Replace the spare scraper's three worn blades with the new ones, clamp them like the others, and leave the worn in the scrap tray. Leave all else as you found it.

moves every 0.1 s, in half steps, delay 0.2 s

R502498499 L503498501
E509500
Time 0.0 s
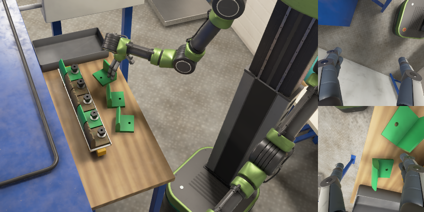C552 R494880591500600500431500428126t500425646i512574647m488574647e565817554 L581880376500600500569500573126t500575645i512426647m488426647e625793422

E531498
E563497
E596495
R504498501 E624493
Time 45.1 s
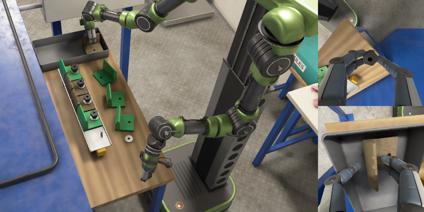C552 R449893655505599489539488409045t500468645i512531647m488531647e523805603 L528861437501600500461500408025t500521644i512479646m488479646e616821478

R505414494500504500500
R516408476497514501500
R537424442496536503500
R558450412495556502500 Lm500520492
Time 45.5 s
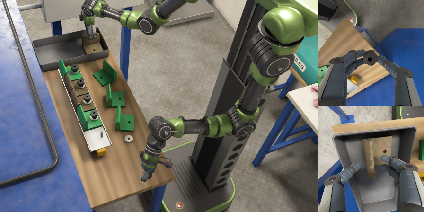C552 R449883654505599490538489408045t500468645i512531647m488531647e526807602 L528861437501600500461500408025t500521644i512479646m488479646e616821478

R569474393496572505500
R571486394496580505500
R569494398495584506500
R565498401497584507500
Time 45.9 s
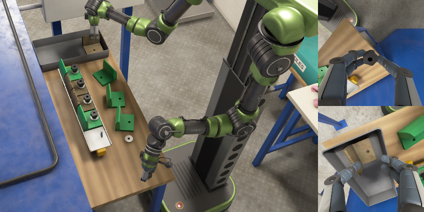C552 R457875641498599487509487401045t500468645i512531647m488531647e535813593 L528861437501600500461500408025t500521644i512479646m488479646e616821478

R565502401497584507500
R567504397497584505500
R570504392497582505500
R567504397499572506500
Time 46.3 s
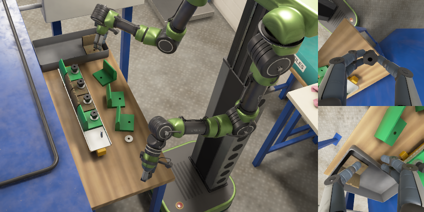C552 R467874624488598488463484408045t500468645i512531647m488531647e547818585 L528861437501600500461500408025t500521644i512479646m488479646e616821478

R558506410500556504500
R545504435499536502500
R526504464500520500500
hold
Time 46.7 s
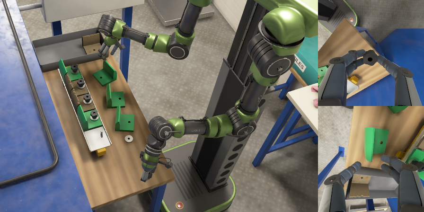C552 R477875608481598494432482429045t500468645i512531647m488531647e559820579 L528861437501600500461500408025t500521644i512479646m488479646e616821478

hold
hold
hold
hold
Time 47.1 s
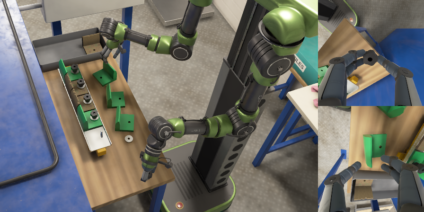C552 R479875605480598496428483433045t500468645i512531647m488531647e562820578 L528862437501600500461500408025t500521644i512479646m488479646e616821478

hold
R503498499
R502498496
hold
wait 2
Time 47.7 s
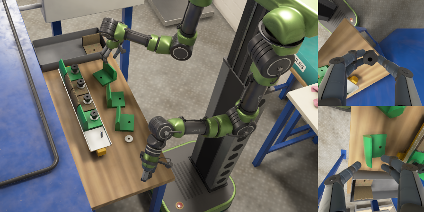C552 R479875605481598495428482433045t500468645i512531647m488531647e562820578 L528861437501600500461500408025t500521644i512479646m488479646e616821478

R500518500495502496500
R498540499494506490500
R496568498494508486500
R496586498495508482500
R498584499495506487500
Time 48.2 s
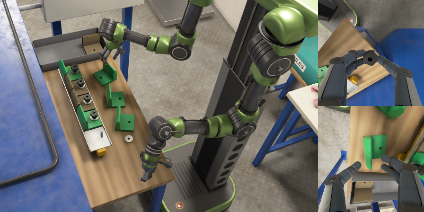C552 R479878604482598494427483434045t500468645i512531647m488531647e560820578 L528861437500600500461500408025t500521644i512479646m488479646e616821478

R500570500497504492500
R504544500
hold
hold
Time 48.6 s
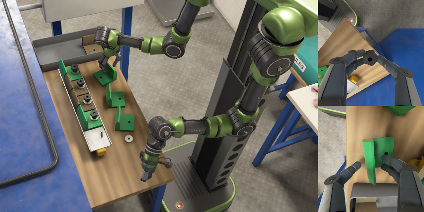C552 R478892604491599492423487438045t500468645i512531647m488531647e553820580 L528862437501600500461500408025t500521644i512479646m488479646e616821478

hold
Lt500479492i500520492m500521492
hold
Rt500505500i500494500m500495500
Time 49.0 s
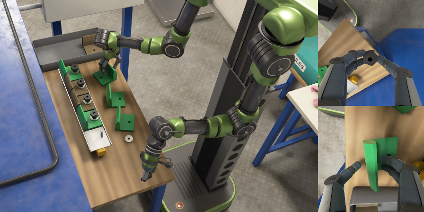C552 R479894604491599492423487438045t500468645i512531647m488531647e553819580 L528861437500600500461500408025t500521644i512479646m488479646e616821478

hold
Rt500505500i500494500m500495500
Rt500505500i500494500m500495500
Rt500505500i500494500m500495500
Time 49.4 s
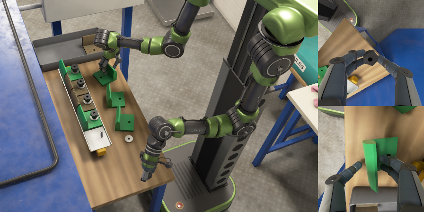C552 R479894604491599492423488438038t500472645i512527647m488528647e553819580 L528862437501600500461500408025t500521645i512480646m488479646e616821478

Rt500505500i500494500m500495500
Rt500505500i500494500m500495500
Rt500505500i500494500m500495500
Rt500505500i500494500m500495500
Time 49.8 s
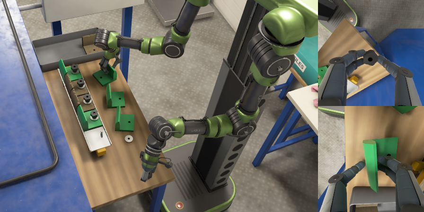C552 R479894604491599492423487438026t500477645i512520647m488522647e553819580 L528861437501600500461500408025t500521645i512480646m488479646e616821478

Rt500499500i500499499m500495500
Rt500499500m500495500
Rt500507498i500493498m500496499
Rt500517494i500487496m500491496
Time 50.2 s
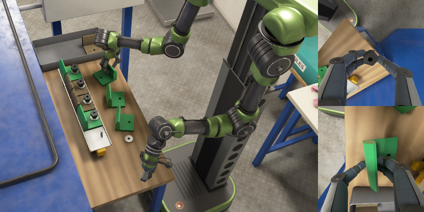C552 R479894604491599492423487438020t500480646i512517647m488517647e553819580 L528861437501600500461500408025t500521645i512480646m488479646e616821478

Rt500525489i500481493m500484493
R502486501500498500500t500525488i500480492m500482492
R500466500500496500500i500479491
R500434496501484503500
